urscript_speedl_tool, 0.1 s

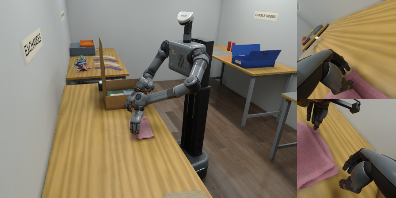R -108 786 1548, 0 100 -2, -77 -1 -64, 26, tips 17 26 123, 25 67 124, 6 68 124, -15 68 121. L -82 814 1294, -1 100 0, 21 0 98, 26, tips 17 -26 123, 25 -68 125, 6 -68 125, -14 -68 121. Base. Camera 860, 1 41 91, 100 -1 0

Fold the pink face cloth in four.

speedl(in_tool([0.000, 0.000, 0.000, 0.00, 0.00, 0.00]), a=5) # right
rq_move(186) # right
set_thumb([0.000, 0.000, 0.000]) # right
set_index([0.000, 0.000, 0.000]) # right
set_middle([0.000, 0.000, 0.000]) # right
set_ring([0.000, 0.000, 0.000]) # right
speedl(in_tool([0.001, 0.001, 0.012, 0.00, 0.00, 0.00]), a=5) # left
rq_move(187) # left
set_thumb([0.000, 0.000, 0.000]) # left
set_index([0.000, 0.000, 0.000]) # left
set_middle([0.000, 0.000, 0.000]) # left
set_ring([0.000, 0.000, 0.000]) # left
set_base([0.000, 0.000, 0.00])
